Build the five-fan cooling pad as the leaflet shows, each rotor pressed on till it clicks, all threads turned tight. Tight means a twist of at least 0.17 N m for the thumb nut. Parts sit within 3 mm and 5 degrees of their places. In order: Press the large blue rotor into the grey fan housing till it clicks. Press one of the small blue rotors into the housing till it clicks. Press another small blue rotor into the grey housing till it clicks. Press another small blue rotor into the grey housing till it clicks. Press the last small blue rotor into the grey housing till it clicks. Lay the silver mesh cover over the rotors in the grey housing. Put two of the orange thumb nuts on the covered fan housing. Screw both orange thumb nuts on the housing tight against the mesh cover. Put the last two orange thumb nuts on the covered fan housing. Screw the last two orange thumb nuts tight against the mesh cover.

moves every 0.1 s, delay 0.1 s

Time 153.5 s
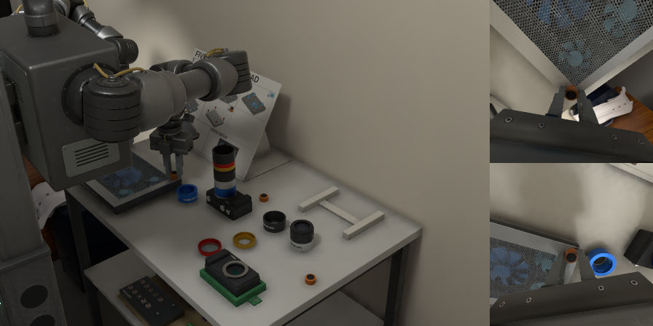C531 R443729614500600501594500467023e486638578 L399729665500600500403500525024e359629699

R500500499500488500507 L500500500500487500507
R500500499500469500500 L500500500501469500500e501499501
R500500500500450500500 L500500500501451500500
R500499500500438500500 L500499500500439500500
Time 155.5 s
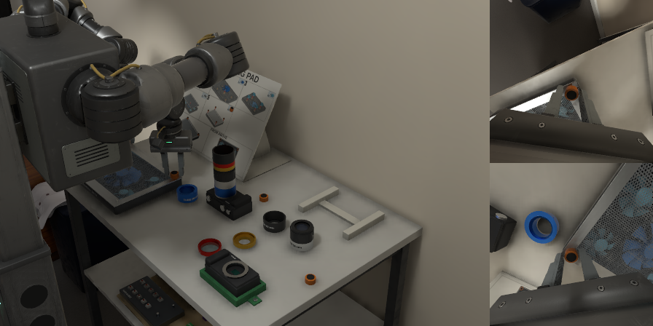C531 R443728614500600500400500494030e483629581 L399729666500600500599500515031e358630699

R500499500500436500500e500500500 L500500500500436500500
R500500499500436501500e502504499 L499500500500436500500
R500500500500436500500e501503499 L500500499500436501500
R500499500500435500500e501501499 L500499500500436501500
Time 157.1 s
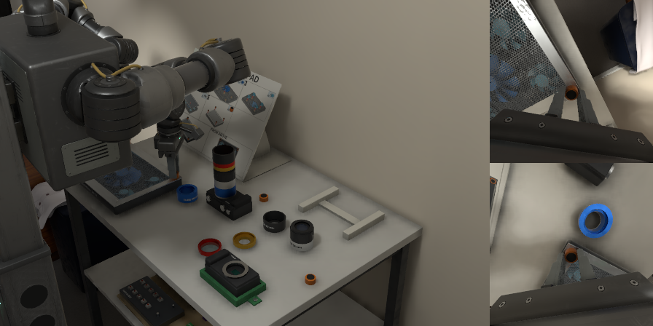C531 R443729614500600500477500403023e484633580 L399729666500600500515500599024e358631699

R500500500500564500500e502505498 L500500500500563500500
R500500500500564500500e501502499 L500500500500563500500
R500500500500564500500e500500500 L500500500500564500500
R500500500500564500500e500500500 L500500500500563500500
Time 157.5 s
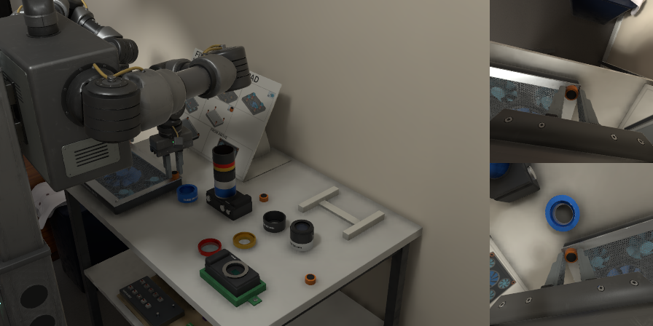C531 R443729614500600500418500443023e485636579 L399729666500600500577500564024e358630699

R500500500500565500500e500499500 L500500500500564500500
R500500500500564500500e500501500 L500500500500564500500
R500500500500564500500e500500500 L500500500500564500500
R500500499500564500500e500502500 L500500500500563500500
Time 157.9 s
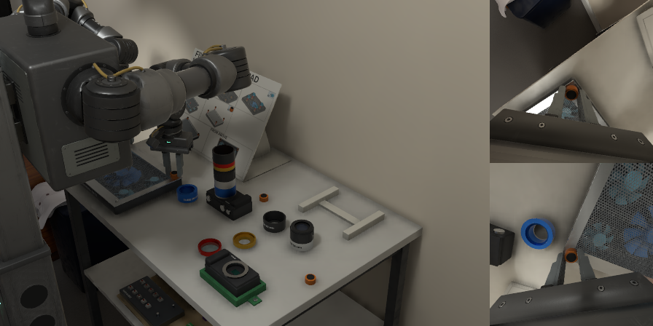C531 R443729614500600500406500534023e485636579 L399729666500600500597500475024e358630699

R501500499500564499500e500499500 L499500500500563500500
R501500499500564500500e500501500 L499500500500563500500
R501500499500564500500e500497501 L499500500500564500500
R501500499500565500500e500501500 L499500500500564500500
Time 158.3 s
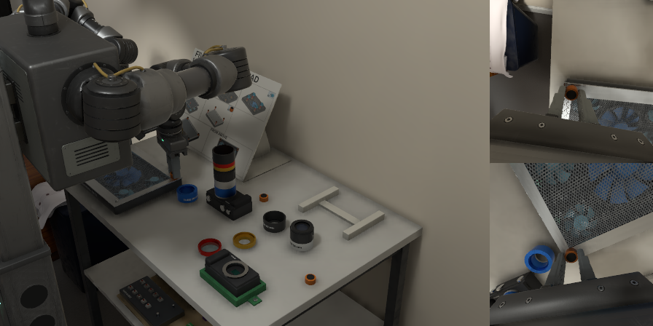C531 R443729614500600500463500593023e485636578 L400729666500600500547500412024e358630699

R501500499500564500500e500498501 L499500500500564500500
R500500499499564500500e500500500 L499500500500563500500
R500500499499564500500e499500501 L499500500500563500500
R500500499499564500500e500503499 L499500500500563500500
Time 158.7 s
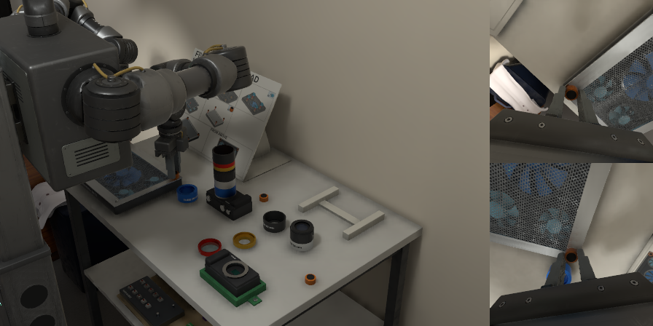C531 R443729614500600500545500590023e485636579 L399729666500600500466500406024e358630699

R500500499499557500500e499497501 L499500500500557500500
R500500499500549500500 L500500500500549500500
R500500499500538500500 L500500500500538500500
R500500499500528500500 L500500500501528500500
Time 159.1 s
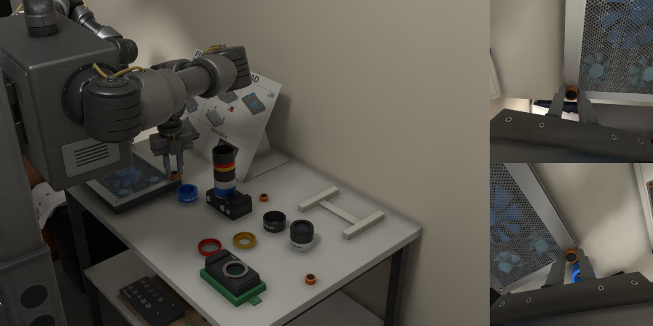C531 R443729614500600500594500533023e485636579 L399729666500600499410500456024e358629699

R500500500499516500500 L499500500501516500500
hold
R500500500500502500500 L499500500
hold
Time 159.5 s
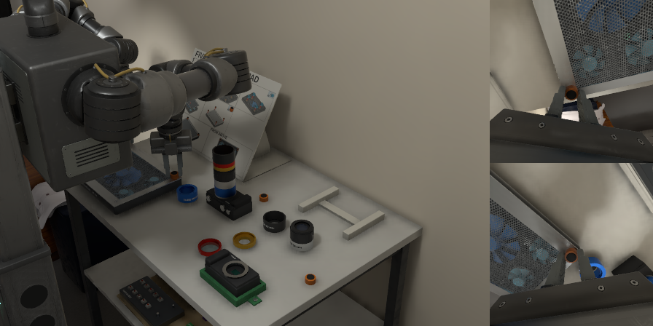C531 R442729614500600500600500509023e485638578 L400729666500600500402500479024e358630699

hold
L499500500500501500500
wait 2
R501500500500501500515 L499500500500501501514
R501499500 L499499500
R501498500 L499498500
R501493500e501491501 L501495500500500500500
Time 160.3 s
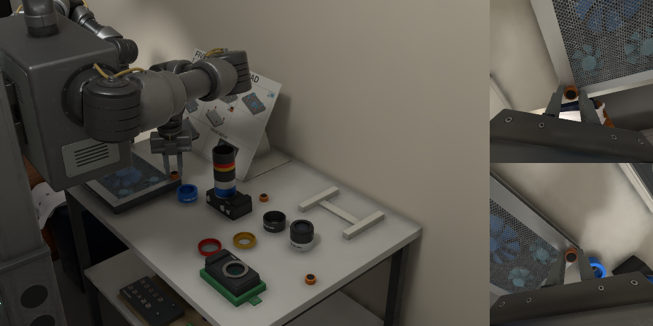C531 R443729614500600500600500509026e486638578 L399729666500600500402500480036e359630699

R500478500500497500500e500471504 L502485499500496500500
R503460500500492500500e503454503 L504476498500491500500
R514446502500482500500e507436497 L508474496500478500500e508481500
R529444503500474500500e512437489 L511479494500466500500e514484500
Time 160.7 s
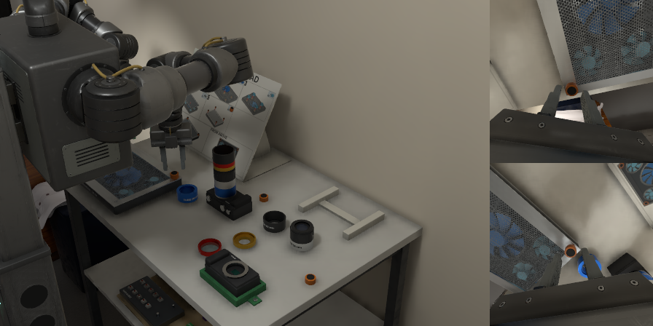C531 R443721615500600500599500513038e486629579 L400724666500600500403500476038e358626699

R549459506500466500500e519451481 L515485492500459500500
R564479509500462501500e522472478 L516489492500457500500
R572494510499459500500e522488479 L517492493500457500500
R574498510500456500500e518491482 L516494493500457500500
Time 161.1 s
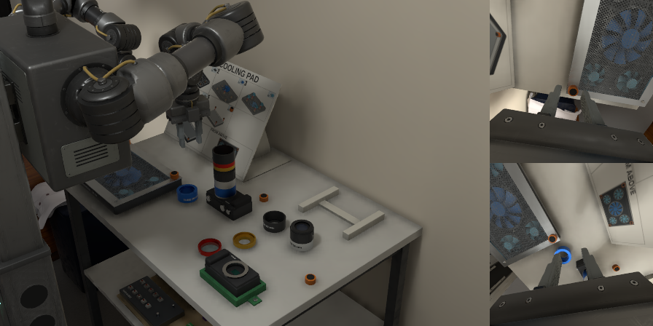C531 R459705617500600500586500551038e493610573 L405717663500600500426500433038e364622699

R574500506500453500500 L515496493500457500500
R573499498500452500500 L514497493500457500500
R564500479500452499500 L515498493500457500500
R553500459501452499500 L515498492500456500500
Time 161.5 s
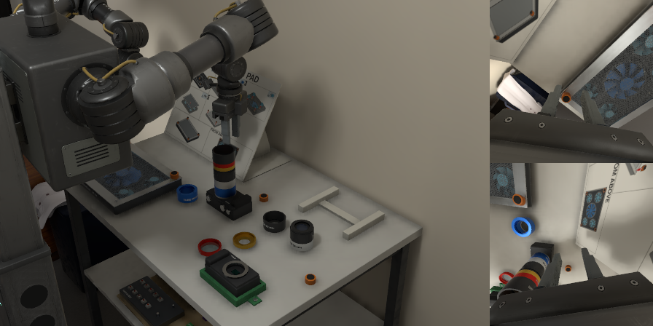C531 R487705620499600499543501590038e499606567 L411716661500600500473500404038e371620698

R533500441501454500500 L516498492500457500500e522496494
R517499430500455500500e533483445 L516498491501457500500
R505499425500457500500e531487442 L516497491501457500500
R502500425500460500500e528494441 L517497491500457500500
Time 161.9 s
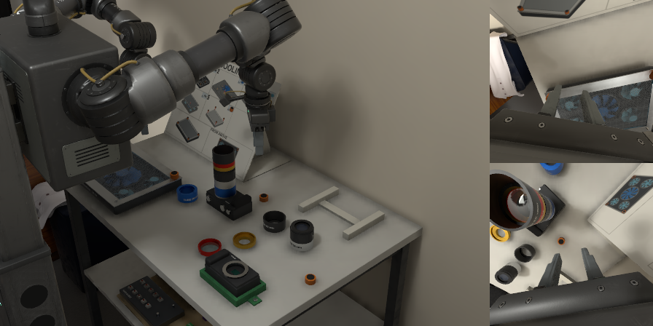C531 R503705601500600500482500598038e511600550 L417715658500600500530500405038e379619697

R501504427500464500500e527503437 L519497491500457500500
R501509432500469500500e523513441 L522498490500460500500
R501519448499478500500e520526453 L524497489500472500500
R500527467499488500500e514531472 L524497488
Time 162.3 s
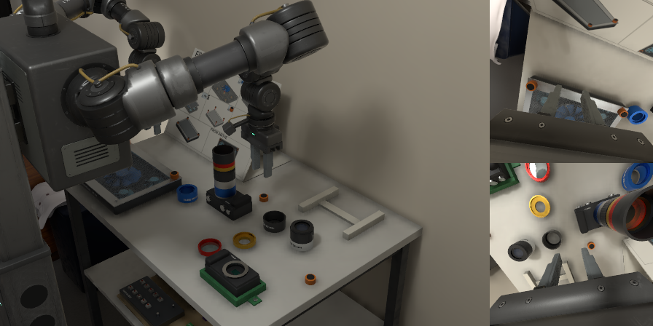C531 R504706574500600501438500579038e523600527 L424714655500600500576500435038e388618695

R500522486 L516498493500497500500
hold
R499501501500500500500 L500500501
hold
